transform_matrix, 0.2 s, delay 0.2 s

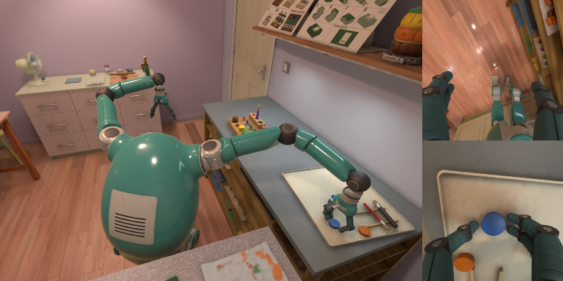R 19 -761 22, 1 0 -100, 85 52 1, 47, tips 0 -32 145, 12 31 147, -12 31 147. L 494 164 149, 0 0 -100, 0 -100 0, 126, tips 0 75 145, 12 -74 147, -12 -74 147. Base. Camera -624 -375 796, 81 17 -56, 21 -98 1
right matrix: -0.521 0.854 0.007 0.019 0.854 0.521 0.004 -0.761 0.000 0.008 -1.000 0.022; gripper: 0.047; thumb: 0.000 -0.032 0.145; index: 0.012 0.031 0.147; middle: -0.012 0.031 0.147
left matrix: 1.000 0.001 -0.001 0.494 0.001 -1.000 0.000 0.164 -0.001 0.000 -1.000 0.149; gripper: 0.126; thumb: 0.000 0.075 0.145; index: 0.012 -0.074 0.147; middle: -0.012 -0.074 0.147
base: 0.000 0.000 0.000

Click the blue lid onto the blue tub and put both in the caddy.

right matrix: -0.521 0.853 0.005 0.019 0.854 0.521 0.004 -0.761 0.001 0.007 -1.000 0.021; gripper: 0.019; thumb: 0.000 -0.013 0.140; index: 0.012 0.015 0.143; middle: -0.012 0.015 0.143
